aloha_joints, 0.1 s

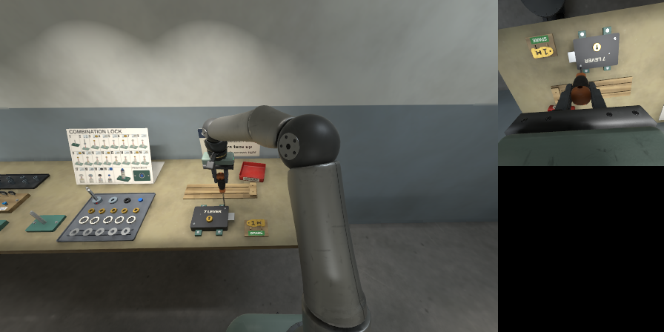R joints -9 35 29 85 -17 64 41, 542 268 224, -1 0 -100, 1 100 0, 31. Torso joints 530. Camera 17 151 750, 76 1 -65, 1 -100 0
[-0.153, 0.611, 0.498, 1.489, -0.301, 1.126, 0.718, 0.28, 0.530]

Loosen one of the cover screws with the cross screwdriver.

[-0.156, 0.627, 0.492, 1.494, -0.306, 1.112, 0.719, 0.21, 0.530]
